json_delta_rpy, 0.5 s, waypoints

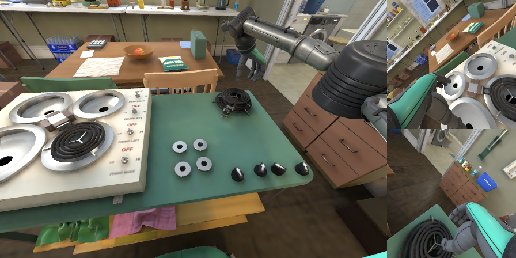R 715 -342 917, -1 1 -100, 27 -96 -1, 50, tips 15 14 125, 21 79 126, 4 79 125, -12 80 122, -27 81 109. L 517 378 1025, 0 0 -100, -100 0 0, 96, tips 15 12 123, 21 -106 124, 4 -106 125, -13 -107 122, -28 -104 102. Base. Head -10 33. Camera 192 -18 1195, 67 -14 -73, -17 -99 4

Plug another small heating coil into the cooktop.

{"right": {"position": {"x": -0.3, "y": 1.9, "z": 1.2}, "rotation": {"roll": -0.2, "pitch": 0.0, "yaw": 0.0}, "thumb": {"thumb_x": 0.1, "thumb_y": -0.5, "thumb_z": 0.0}, "index": {"index_x": 0.0, "index_y": 0.2, "index_z": -0.5}, "middle": {"middle_x": 0.3, "middle_y": -0.2, "middle_z": 0.0}, "ring": {"ring_x": 0.0, "ring_y": 0.2, "ring_z": 0.0}, "little": {"little_x": 0.1, "little_y": 0.0, "little_z": 0.0}}, "left": {"position": {"x": -0.4, "y": 2.1, "z": -0.6}, "rotation": {"roll": -0.2, "pitch": 0.0, "yaw": 0.0}}, "base": {"forward": 0.3, "left": -9.9, "turn_left": 0.0}}
